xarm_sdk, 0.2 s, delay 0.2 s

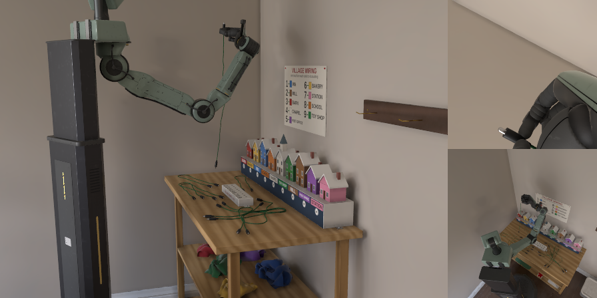R 620 -101 772, -20 95 25, 98 17 11, 0, tips 23 43 128, 25 65 130, 8 54 76, -13 52 67. Base. Camera -1096 -1793 613, 70 69 -17, 70 -71 -2
arm.set_servo_cartesian([620.1, -100.7, 772.4, 23.8, -74.3, -102.9])
arm.set_gripper_position(0)
arm.move_thumb(23.2, 42.6, 128.0)
arm.move_index(24.8, 65.4, 130.4)
arm.move_middle(8.4, 54.2, 75.8)
arm.move_ring(-13.4, 51.6, 67.0)
base.move(0.0, 0.0, 0.0)

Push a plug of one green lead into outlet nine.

arm.set_servo_cartesian([677.8, -20.3, 736.6, 73.6, -79.0, -162.5])
arm.move_thumb(25.9, 61.2, 117.4)
arm.move_index(28.6, 48.9, 119.2)
arm.move_middle(8.4, 54.2, 75.9)
arm.move_ring(-13.4, 51.5, 67.0)
